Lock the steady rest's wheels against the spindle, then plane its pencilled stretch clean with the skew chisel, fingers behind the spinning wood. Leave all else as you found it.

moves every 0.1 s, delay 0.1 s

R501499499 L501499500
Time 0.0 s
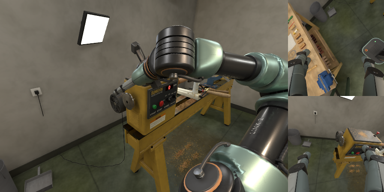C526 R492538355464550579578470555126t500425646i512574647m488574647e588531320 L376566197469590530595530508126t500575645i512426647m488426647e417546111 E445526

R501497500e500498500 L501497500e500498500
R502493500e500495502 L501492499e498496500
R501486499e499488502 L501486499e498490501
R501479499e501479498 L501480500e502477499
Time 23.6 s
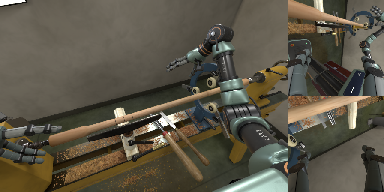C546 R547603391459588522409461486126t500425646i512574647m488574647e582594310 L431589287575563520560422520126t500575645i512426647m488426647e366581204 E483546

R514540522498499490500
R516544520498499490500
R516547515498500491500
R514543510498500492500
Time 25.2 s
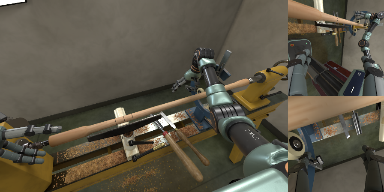C546 R561636392485599504402486488126t500426646i512574647m488574647e572596312 L431589287575563520560423520126t500575645i512426647m488426647e366580203 E483546

R503500497
R501501500t500497499
R499502503
R495502507501501501500t500497499
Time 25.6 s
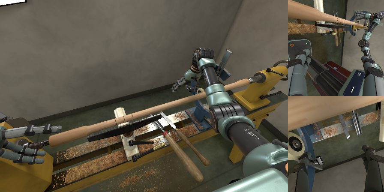C546 R561637393486599504402486489126t500425646i512574647m488574647e571595313 L431589287575563520560422520126t500575645i512426647m488426647e366580204 E483546

R489502514503499501500
R485502518503498501500t500501500
R487505513502499501500
R494507505
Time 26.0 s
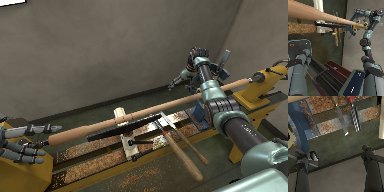C546 R556638399484599506402485487126t500424645i512574647m488574647e567592316 L431589287575563520560422520126t500575645i512426647m488426647e366581204 E483546

R499509499500500501500
R502509497
R502510497
R502511498499501500500
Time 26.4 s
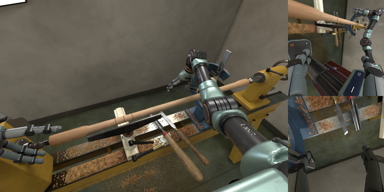C546 R555642400484598506402484487126t500425645i512574647m488574647e565591317 L431589287575563520560422520126t500575645i512426647m488426647e366580204 E483546

R500511500500501500500
R499509502
R499509503503500501500
R498506503504500502500
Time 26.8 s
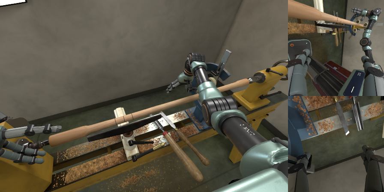C546 R555647401484599506402485488126t500424645i512574647m488574647e565592317 L431589287575563520560422520126t500575645i512426647m488426647e366581204 E483546

R493499497504499502500
R488489492503499503500t500501501
R487478489504499504500
R491468487505499503500
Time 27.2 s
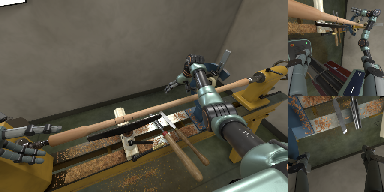C546 R552645399481598511402483487126t500424645i512574647m488574647e565596314 L431589287575563520560423520126t500575645i512426647m488426647e366581204 E483546

R495457484506499502500
R499448483507499502500
R501445482509499502500
R501445481510499502500
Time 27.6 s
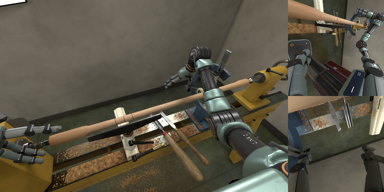C546 R550627394478595521403481484126t500425646i512574647m488574647e572601309 L431589287575563520560422520126t500575645i512426647m488426647e366580204 E483546

R501451478509500501500
R502458474508500501500
R502467472507500500500
R502476472506500500500
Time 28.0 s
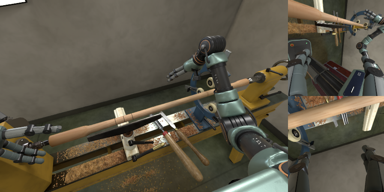C546 R550608385477591533403483482126t500425646i512574647m488574647e581602305 L431589287575563520560422520126t500575645i512426647m488426647e366581204 E483546

R502481472505501500500
R503484472504501499500
R510495469502502497500
R518510467499503495500
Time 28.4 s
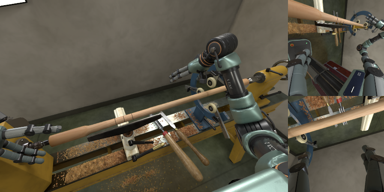C546 R551601374479589540403486482126t500425646i512574647m488574647e592601299 L431589287575563520560422520126t500575645i512426647m488426647e366581204 E483546

R524525469496505494500
R528536473495505493500
R529541476495505493500
R529542476494505493500
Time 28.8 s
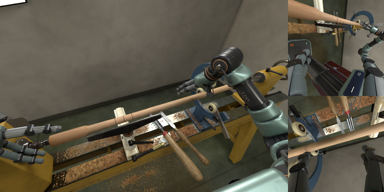C546 R561612362491592537401494489126t500425646i512574647m488574647e608597288 L431589287575563520560422520126t500575645i512426647m488426647e366581204 E483546

R529542476494506492500
R528543477495506492500
R523538481498504493500
R518533486500502495500
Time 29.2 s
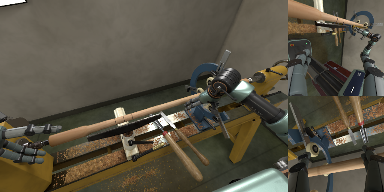C546 R572630353504595531400505497126t500425646i512574647m488574647e620589276 L431589287575563520560422520126t500575645i512426647m488426647e366581204 E483546

R512527492502499497500
R506523498504498500500
R501515503505496501500
R498509507506495502500
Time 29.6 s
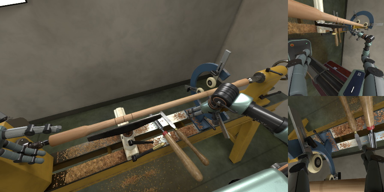C546 R576642351506594534400508496126t500425646i512574647m488574647e624585270 L431589287575563520560422520126t500575645i512426647m488426647e366581204 E483546

R496501509506494502500
R495495511506493501500
R495492513505492500500t500501500
R494492513504491500500
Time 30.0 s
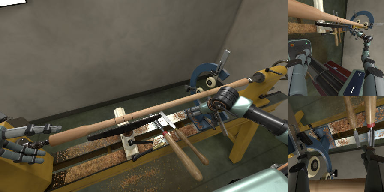C546 R575642355501591541401506489126t500424646i512574647m488574647e624585270 L431589287575563520560423520126t500575645i512426647m488426647e366581205 E483546

R495492512504491499500
R495492510504492499500
R497494506
R498494504502497500500
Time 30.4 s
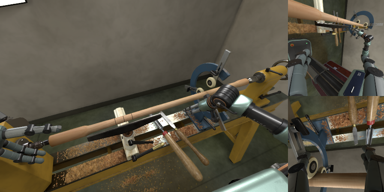C546 R573641358498589545402507481126t500425645i512574647m488574647e623586270 L431589287575563520560422520126t500575645i512426647m488426647e366581205 E483546

hold
hold
hold
R498496503502497498500
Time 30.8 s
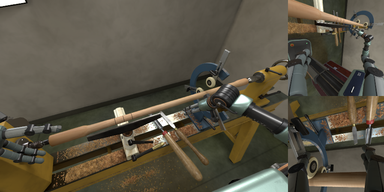C546 R573640359497589545402506481126t500425645i512574647m488574647e623586270 L430589287575563520560423520126t500575645i512426647m488426647e366581205 E483546

R499497502502498498500
R499499500502500499500
R500500496501502498500
R501501490500504497500
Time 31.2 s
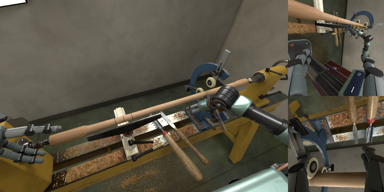C546 R573641359498588547402507484126t500425645i512574647m488574647e624586269 L431589287575563520560423520126t500575645i512426647m488426647e366581205 E483546

R503503481499506495500
R505504474499507495500
R506505471499508495500
R507506472498508495500
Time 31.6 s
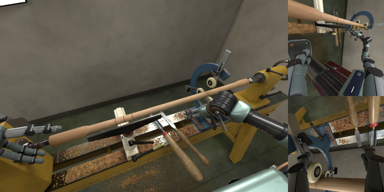C546 R575643351508589545401513492126t500425645i512574647m488574647e625585267 L431589287575563520560422520126t500575645i512426647m488426647e366581204 E483546

R505508479499506497500
R503509487500504499500
R501509494501502501500
R501508497
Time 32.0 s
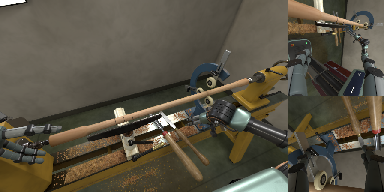C546 R576646344514589544401516500126t500425645i512574647m488574647e626585264 L431589287575563520560422520126t500575645i512426647m488426647e366581204 E483546

R502508497501500502500
R501509497501500503500
R501509499501499503500
R500509501500499503500
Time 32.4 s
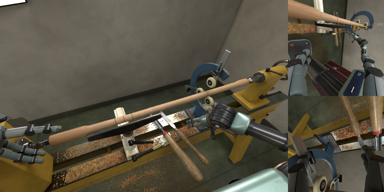C546 R577650343512588545401513500126t500425645i512574647m488574647e627584263 L431589287575563520560422520126t500575645i512426647m488426647e366581204 E483546

R499506503500499504500
R497504504501499504500
R493497499501499503500
R488489494
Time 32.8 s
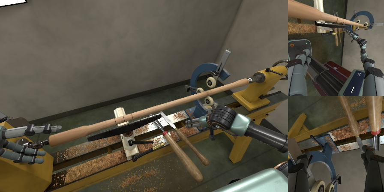C546 R576653344507589546400509499126t500424645i512574647m488574647e626585262 L431589287575563520560423520126t500575645i512426647m488426647e366581204 E483546

R485480495
R485472500501500499500
R486462508504499498500
R488456514505498498500
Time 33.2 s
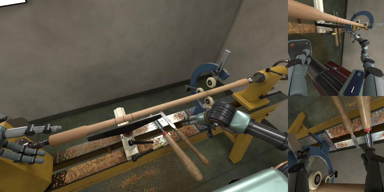C546 R570644344507588547400509499126t500425645i512574647m488574647e626586263 L431589287575563520560422520126t500575645i512426647m488426647e366581204 E483546

R489451517506498498500
R489450518507498499500
R489451519508497501500
R489453521509496501500
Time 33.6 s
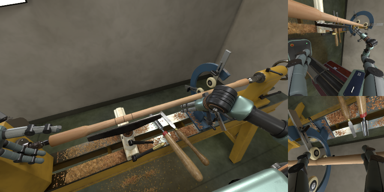C546 R565624351507583555401511497126t500425645i512574647m488574647e623587270 L431589287575563520560422520126t500575645i512426647m488426647e366581204 E483546

R489457523509495502500
R490462524509495504500
R494468523508496504500
R498473523507497503500
